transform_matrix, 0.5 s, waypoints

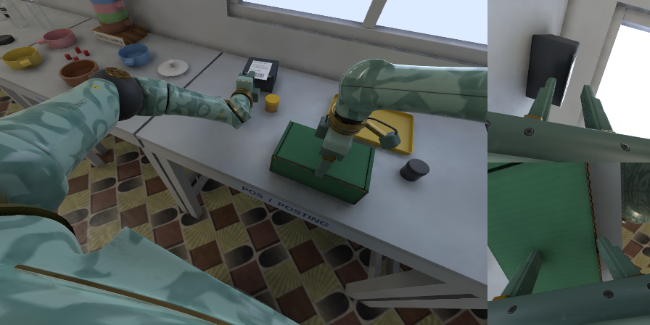R 513 -17 89, 1 0 -100, -100 -1 -1, 78. L 746 291 81, 97 21 -14, 13 5 99, 36. Base. Camera 157 32 499, 52 25 -82, 44 -90 0
right matrix: 0.005 -1.000 0.014 0.513 -1.000 -0.005 0.003 -0.017 -0.003 -0.014 -1.000 0.089; gripper: 0.078
left matrix: -0.215 0.133 0.967 0.746 0.976 0.046 0.211 0.291 -0.016 0.990 -0.140 0.081; gripper: 0.036
base: 0.000 0.000 0.000

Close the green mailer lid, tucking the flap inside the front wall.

right matrix: 0.008 -1.000 0.009 0.518 -1.000 -0.008 0.004 -0.017 -0.004 -0.009 -1.000 0.099
left matrix: -0.215 0.133 0.967 0.758 0.976 0.046 0.211 0.293 -0.016 0.990 -0.140 0.081; gripper: 0.031
base: 0.000 0.000 -0.001
